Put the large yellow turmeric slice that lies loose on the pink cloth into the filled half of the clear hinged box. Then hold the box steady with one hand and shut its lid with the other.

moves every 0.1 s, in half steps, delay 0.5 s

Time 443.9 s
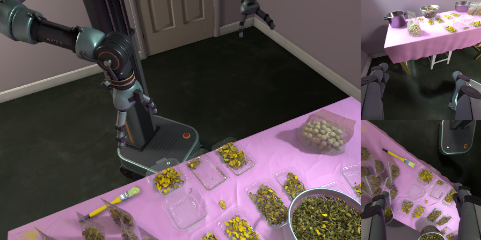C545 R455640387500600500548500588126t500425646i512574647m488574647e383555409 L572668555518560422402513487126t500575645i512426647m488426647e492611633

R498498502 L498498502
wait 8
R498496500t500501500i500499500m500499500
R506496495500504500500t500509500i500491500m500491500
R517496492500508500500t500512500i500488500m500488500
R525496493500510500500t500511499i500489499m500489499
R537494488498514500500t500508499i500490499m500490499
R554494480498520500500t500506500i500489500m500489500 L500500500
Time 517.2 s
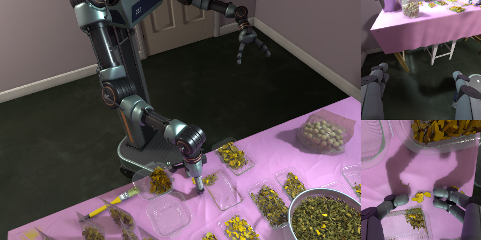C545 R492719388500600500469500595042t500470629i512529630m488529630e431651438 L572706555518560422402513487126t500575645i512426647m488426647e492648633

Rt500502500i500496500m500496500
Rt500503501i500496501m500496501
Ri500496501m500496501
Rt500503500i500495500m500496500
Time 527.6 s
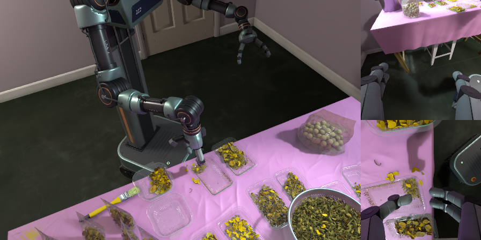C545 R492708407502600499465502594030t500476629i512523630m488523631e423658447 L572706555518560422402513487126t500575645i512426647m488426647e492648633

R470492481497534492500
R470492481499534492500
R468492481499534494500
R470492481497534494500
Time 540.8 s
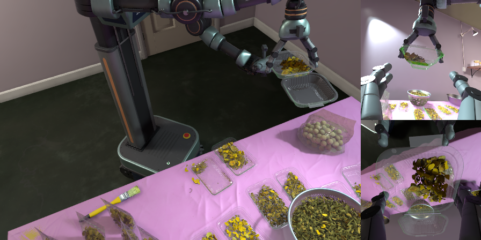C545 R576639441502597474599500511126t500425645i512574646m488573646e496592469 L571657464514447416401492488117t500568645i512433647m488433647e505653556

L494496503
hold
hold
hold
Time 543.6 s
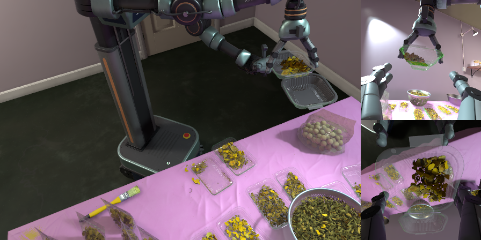C545 R576639440503597474599500511126t500425645i512575646m488574646e496594469 L571656464514447416401492488117t500568645i512433647m488433647e504653556

hold
hold
hold
hold
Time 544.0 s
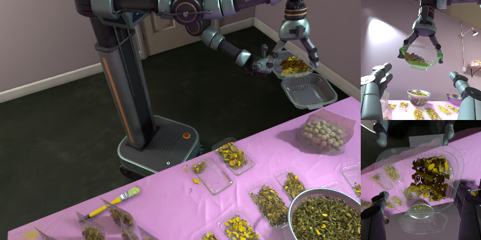C545 R576639440503597474599500511126t500425645i512575646m488574646e496594469 L571656464514447416401492488117t500568645i512433647m488433647e504653556

hold
hold
hold
hold
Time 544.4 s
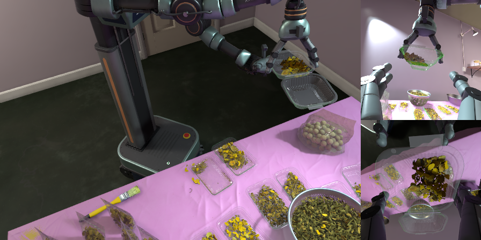C545 R576639440503597474599500511126t500425645i512575646m488574646e496594469 L571656464514447416401492488117t500568645i512433647m488433647e504653556

hold
hold
hold
hold
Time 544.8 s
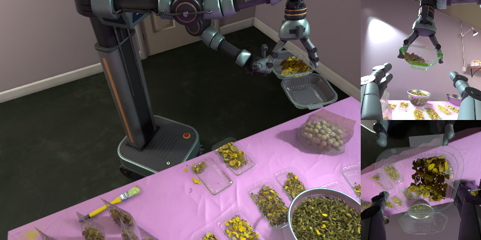C545 R576639440503597474599500511126t500425645i512575646m488574646e496594469 L571656464514447416401492488117t500568645i512433647m488433647e504653556

hold
hold
hold
hold
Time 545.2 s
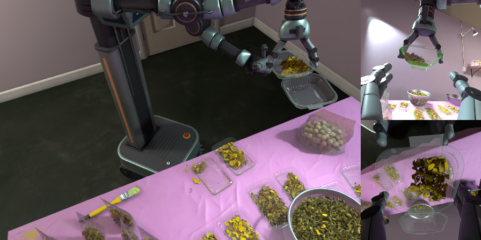C545 R576639440503597474599500511126t500425645i512575646m488574646e496594469 L571656464514447416401492488117t500568645i512433647m488433647e504653556

hold
hold
hold
hold
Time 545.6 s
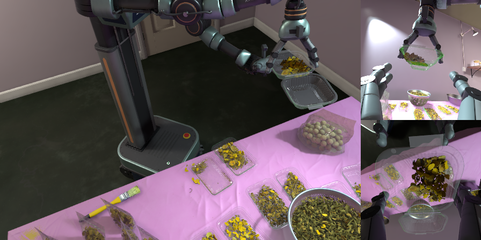C545 R576639440503597474599500511126t500425645i512575646m488574646e496594469 L571656464514447416401492488117t500568645i512433647m488433647e504653556

hold
hold
hold
L502484480
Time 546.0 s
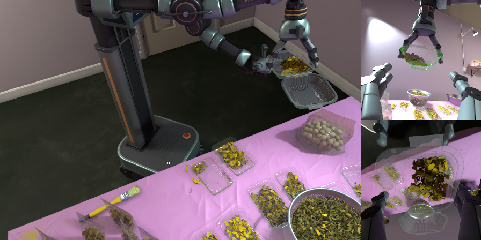C545 R576639440503597474599500511126t500425645i512575646m488574646e496594469 L571656464514447416401492488117t500568645i512433647m488433647e504653556

L508470459
L509462451
L509462451500500500500
L508462457
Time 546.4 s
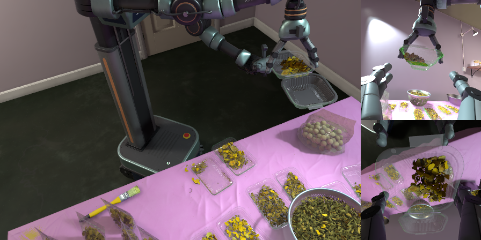C545 R576639440503597474599500511126t500425645i512575646m488574646e496594469 L571656464514447416401492488117t500568645i512433647m488433647e504653556

L504464465
L501470474
L498478482
L499486492
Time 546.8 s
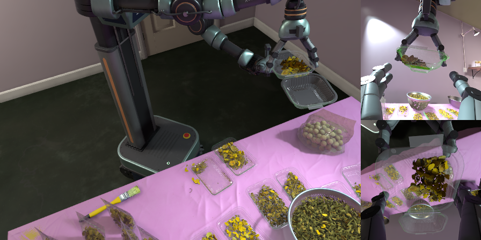C545 R576639440503597474599500511126t500425645i512575646m488574646e496594469 L573652457514447416401492488117t500568645i512433647m488433647e508649551

hold
hold
hold
hold
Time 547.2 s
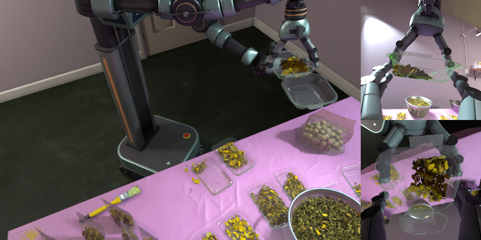C545 R576639440503597474599500511126t500425645i512575646m488574646e496594470 L575645449514447416401492489117t500568645i512433647m488433647e511644546

L496496502
hold
hold
Lt500490501i500507500m500507500
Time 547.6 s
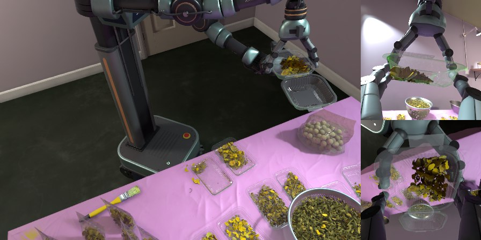C545 R576639440503597474599500511126t500425645i512575646m488574646e496594470 L575644447514447416401492489118t500568645i512433647m488433647e511643545

Lt500485501i500511500m500511500
Lt500492501i500511500m500511500
Lt500502500i500498500m500511500
Lm500505500
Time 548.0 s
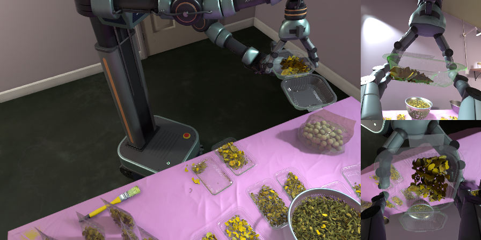C545 R576639440503597474599500511126t500425645i512575646m488574646e496594469 L575644448514447416401492489118t500568645i512433647m488433647e511643545

Lt500496501i500504501m500499500
Lt500490502i500508501m500500501
Lt500487502i500510501m500503500
Lt500489502i500507501m500506501
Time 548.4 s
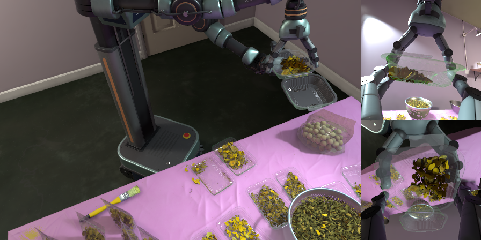C545 R576639440503597474599500511126t500425645i512575646m488574646e496594470 L575644447514447416401492489106t500564645i512438646m488443647e511643545

Lt500489502i500509501m500507501
hold
Lm500506500
Lm500505500
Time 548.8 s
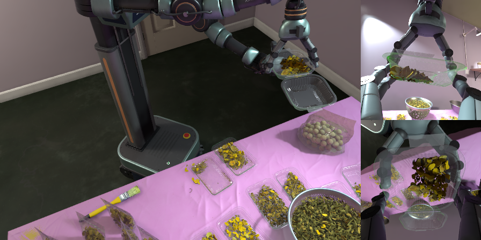C545 R576639440503597474599500511126t500425645i512575646m488574646e496594470 L575644448514447416401492489107t500565645i512439647m488444647e511643545

hold
hold
hold
L496494502
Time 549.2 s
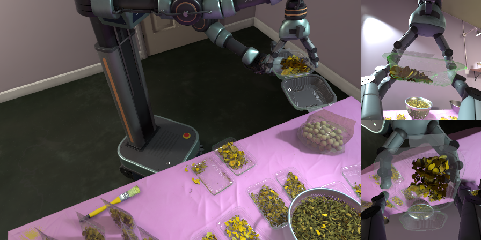C545 R576639440503597474599500511126t500425645i512575646m488574646e496594470 L575644448514447416401492489105t500564646i512440647m488446647e511643545

hold
hold
L498496502
hold
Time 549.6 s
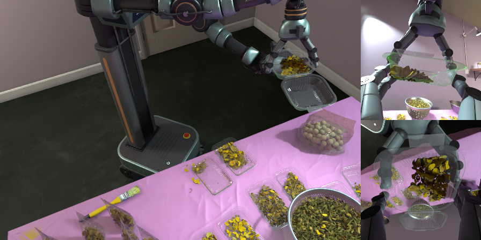C545 R576639440503597474599500511126t500425645i512575646m488574646e496594469 L575644448514447416401492489105t500565646i512440647m488446647e511643545

hold
hold
hold
L496496502
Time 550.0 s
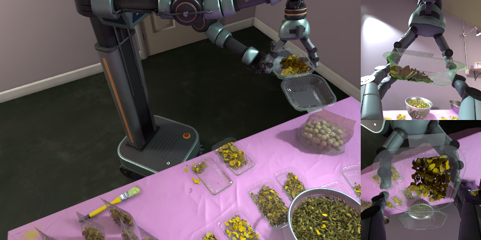C545 R576639440503597474599500511126t500425645i512575646m488574646e496594469 L575643448514447416401492489105t500565646i512440647m488446647e511643545

hold
hold
hold
hold
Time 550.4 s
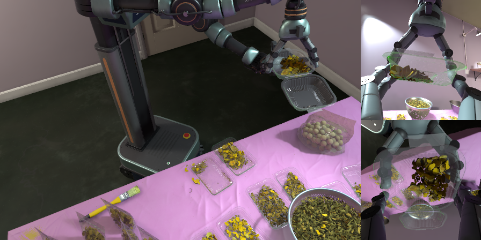C545 R576639440503597474599500511126t500425645i512575646m488574646e496594470 L575643448514447416401492489105t500565646i512440647m488446647e511643545

hold
hold
hold
hold
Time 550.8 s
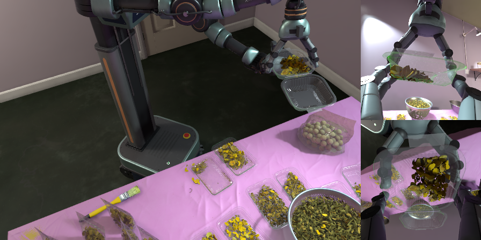C545 R576639440503597474599500511126t500425645i512575646m488574646e496594470 L575643448514447416401492489105t500565646i512440647m488446647e511643545

hold
hold
hold
hold
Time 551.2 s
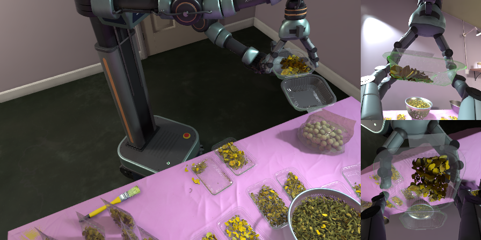C545 R576639440503597474599500511126t500425645i512575646m488574646e496594470 L575643448514447416401492489105t500565646i512440647m488446647e511643545

hold
hold
hold
hold
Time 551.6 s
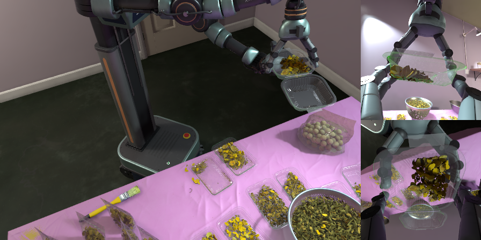C545 R576639440503597474599500511126t500425645i512575646m488574646e496594470 L575643448514447416401492489105t500565646i512440647m488446647e511643545

hold
hold
hold
hold
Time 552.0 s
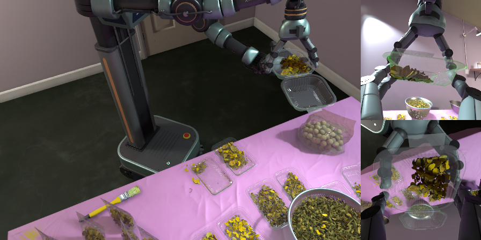C545 R576639440503597474599500511126t500425645i512575646m488574646e496594470 L575643448514447416401492489105t500565646i512440647m488446647e511643545

hold
hold
hold
hold
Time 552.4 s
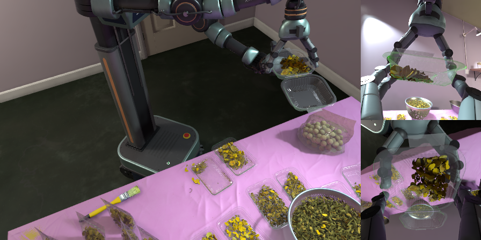C545 R576639440503597474599500511126t500425645i512575646m488574646e496594470 L575643448514447416401492489105t500565646i512440647m488446647e511643545

hold
hold
hold
hold
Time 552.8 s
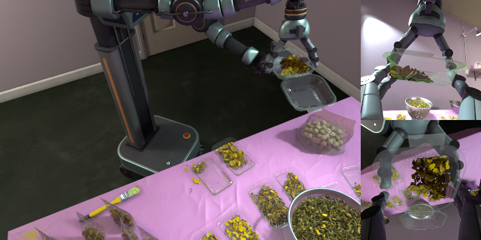C545 R576639440503597474599500511126t500425645i512575646m488574646e496594470 L575643448514447416401492489105t500565646i512440647m488446647e511643545

hold
hold
hold
hold
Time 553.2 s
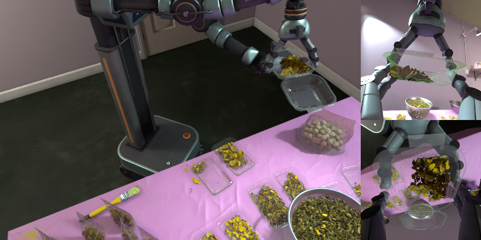C545 R576639440503597474599500511126t500425645i512575646m488574646e496594470 L575643448514447416401492489105t500565646i512440647m488446647e511643545

hold
hold
hold
hold
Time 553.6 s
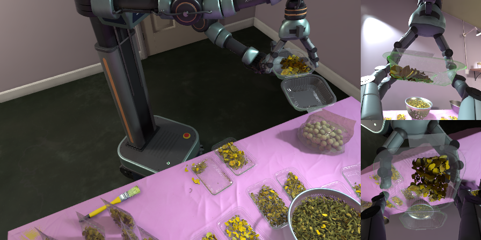C545 R576639440503597474599500511126t500425645i512575646m488574646e496594470 L575643448514447416401492489105t500565646i512440647m488446647e511643545

hold
hold
hold
hold
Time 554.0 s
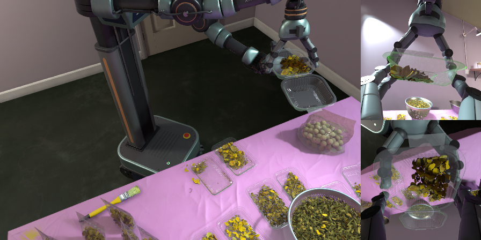C545 R576639440503597474599500511126t500425645i512575646m488574646e496594470 L575643448514447416401492489105t500565646i512440647m488446647e511643545

hold
R494498501500500500500t500508503i500495502m500492503
Rt500502501i500499501m500498501
Rt500499500i500501500m500501500
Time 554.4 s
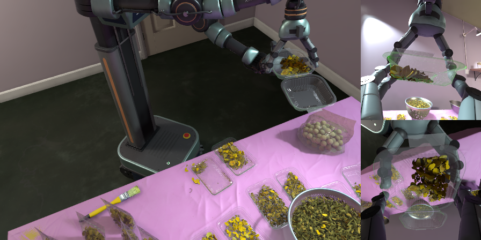C545 R576639440503597474599500511126t500425645i512575646m488574646e496594470 L575643448514447416401492489105t500565646i512440647m488446647e511643545

Rt500498499i500502499m500502499
Rt500497498i500502498m500503498
Rt500496497i500503497m500504497
R494498503t500490494i500510494m500510494
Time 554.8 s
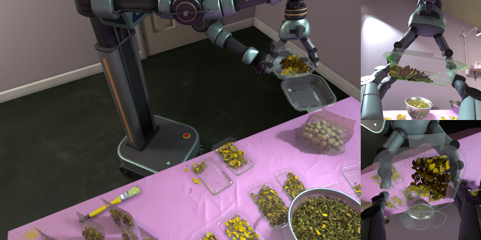C545 R576639440503597475599500511126t500425645i512576646m488574646e496593469 L575643448514447416401492489105t500565646i512440647m488446647e511643545

Ri500508495
R494498503
Ri500501499
hold
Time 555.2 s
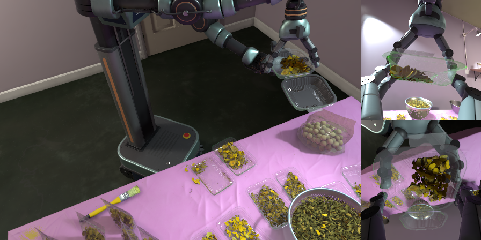C545 R576639440503597475599500511126t500422644i512578644m488577645e496593469 L575643448514447416401492489105t500564646i512440647m488445647e511643545

hold
hold
R490494499503500494500
R483490494509500489500
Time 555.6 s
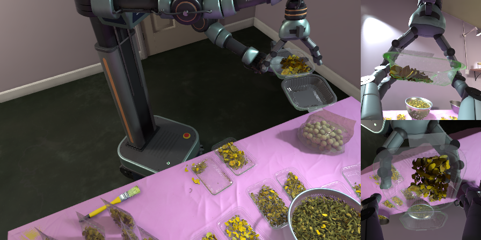C545 R576639440503597475599500511126t500413638i512586639m488586640e496593469 L575643448514447416401492488105t500564646i512440647m488445647e511643545

R475494489512498485500
R470494485514498480500
R464498482516498478500
R457506474518496476500
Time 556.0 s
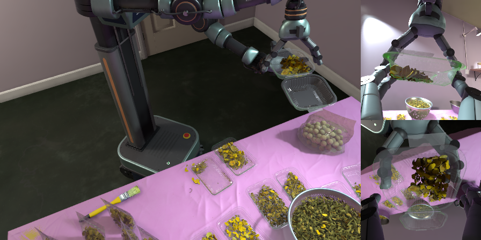C545 R576639440503597475599499511126t500412638i512586639m488586639e496593469 L575643448514447416401492488105t500564646i512440647m488445647e511643545

R446516469517494472500
R440522466519494470500
R438522464519494470500
R440522462519494470500
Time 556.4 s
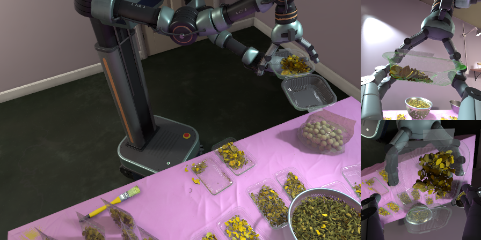C545 R571638438517597485598485512126t500412638i512586639m488586639e492611468 L575643448514447416401492489105t500564646i512440647m488445647e511643545

R440524464519494468500
R442528466521492468500
R448532467521490470500
R456544466521488470500 Lt500490501i500509501m500506500
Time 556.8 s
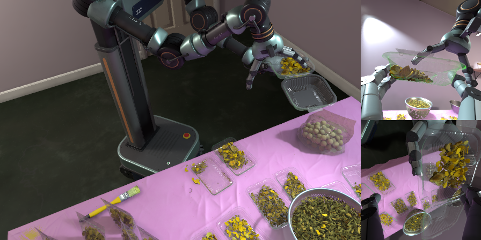C545 R560642431537593499592463512126t500412638i512586639m488586639e481630462 L575643448514447416401492489105t500564646i512440647m488445647e511643545

R468552467519486472500
R476560466519484474500
R484564467518484476500
R501572472514488484500
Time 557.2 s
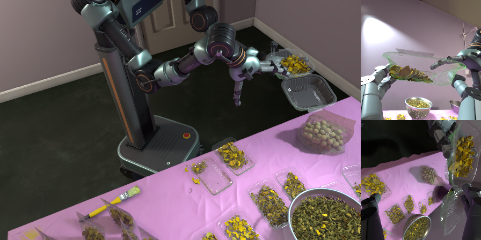C545 R548648423558581514580441510126t500412638i512586639m488586639e460644449 L575643448514447416401492489105t500564646i512440647m488445647e511643545

R522576480509492493500
R548554493506494497500
R565518503
R565490505
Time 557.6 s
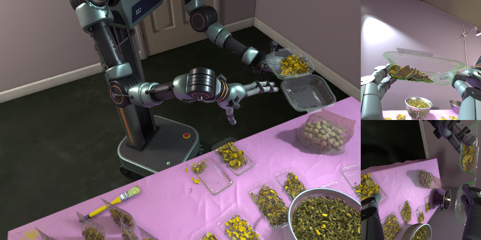C545 R542659416570565531566425508126t500412638i512586639m488587639e439649438 L575643447514447416401492488105t500564645i512440647m488445647e511643545

R552472498
R531448485
R514424476
R502412482
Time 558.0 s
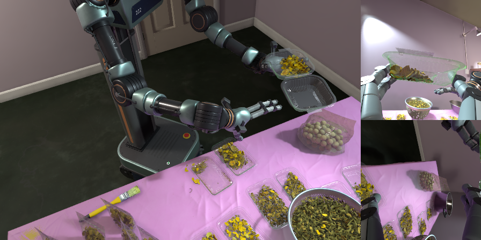C545 R549673412571558539561421506126t500412638i512586639m488587639e442647437 L575643447514447416401492488105t500564645i512440647m488445647e511643545

R498410496
R496410515
R496414535
R496424553
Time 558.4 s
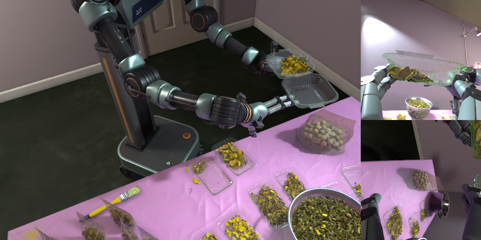C545 R559665410571558539561421507126t500412638i512586639m488587639e454640436 L575643448514447416401492488105t500564645i512439647m488445647e511643545

R497438567
R498458579
R501472586
R501490588
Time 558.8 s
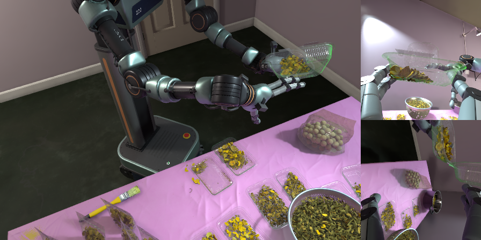C545 R559647410571559539561421507126t500412638i512586639m488587639e456636433 L575643447514447416401492488105t500564645i512440647m488445647e511643545

R501504584
R500516574
R500524560
R501530544
